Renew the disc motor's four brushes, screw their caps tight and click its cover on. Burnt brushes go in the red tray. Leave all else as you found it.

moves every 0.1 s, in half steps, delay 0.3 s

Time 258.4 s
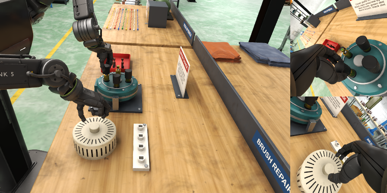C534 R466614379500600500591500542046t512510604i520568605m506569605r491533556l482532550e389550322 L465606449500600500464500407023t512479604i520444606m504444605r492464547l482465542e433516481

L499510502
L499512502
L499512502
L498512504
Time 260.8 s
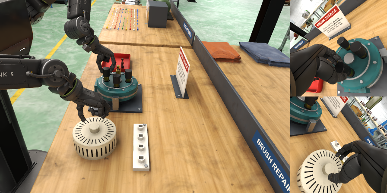C534 R466614379500600500591500542046t512510604i520568605m506569605r491533556l482532550e389550322 L465610449499600500407499462023t512479605i520444605m504445605r492464547l482465542e435517498

L496500505498642499500
L496500505498636499500t502473490
L498500504496626498500e490554546
L499500502496622498500e509584530
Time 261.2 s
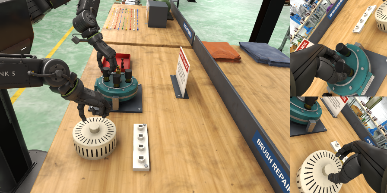C534 R466614379500600500591500542046t512510604i520568605m506569605r491533556l482532550e389550322 L465610449498600501406498534023t512479605i520444605m504445605r492464547l482465542e437535528

L499500502496626500500
L499500502497634503500
L499500502498642506500
L497500501496624505500t501486496i499511498m501508498
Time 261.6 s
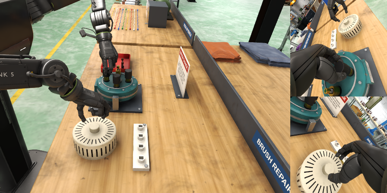C534 R466614379500600500591500542046t512510604i520568605m506569605r491533556l482532550e389550322 L465610449501600502464498593022t512478604i520443606m504443605r492464547l482465542e435545538

L497498501496582505500t500499500i500501500m500501500e532528455
Lt500501500i500499500m500499500
L497500503499514502500t500501500i499499500m499499500
L497500503500482500500t499502500i499499500m500498500
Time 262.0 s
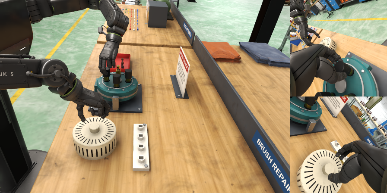C534 R466614378500600500591500542046t512510604i520568605m506569605r491533556l482532550e389550322 L465610449501600501538498592023t512478604i520443606m504443605r492464547l482465542e441557533

L497500503502436501500t499502500i500498500m500498500e477482534
L497498501502396501500t500506499i500495499m501494499r500501502l500500502
L497498501500374500500t501504500i500495499m501495500r500503503l500501502e457444547
L496498500498368499500i500497499m501497500r500501505l500502505
